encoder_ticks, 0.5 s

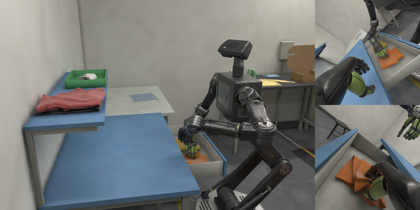R joints 12 31 -54 116 -129 50 151, 284 23 714, 4 23 -97, 17 96 24, 32, tips 15 23 124, 21 70 125, 4 70 125, -12 71 121, -28 72 109. L joints 51 75 -53 110 122 -67 -72, 382 250 916, 10 -18 -98, 5 98 -18, 46, tips 15 -16 124, 21 -78 125, 4 -77 126, -13 -78 121, -28 -80 110. Torso joints 378. Base. Camera 725 1529 1574, -13 -94 -31, -99 15 -1
2187,2403,1439,3363,578,2614,3767,32,15,23,124,21,70,125,4,70,125,-12,71,121,-28,72,109,2630,2902,1441,3295,3436,1290,1233,46,15,-16,124,21,-78,125,4,-77,126,-13,-78,121,-28,-80,110,378,0,0,2048

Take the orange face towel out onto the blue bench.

2183,2404,1440,3359,584,2600,3756,0,16,45,119,21,60,123,4,65,123,-12,64,121,-28,66,109,2630,2902,1441,3296,3436,1290,1234,46,15,-16,124,21,-77,125,4,-78,126,-13,-77,121,-28,-79,110,378,0,0,2048
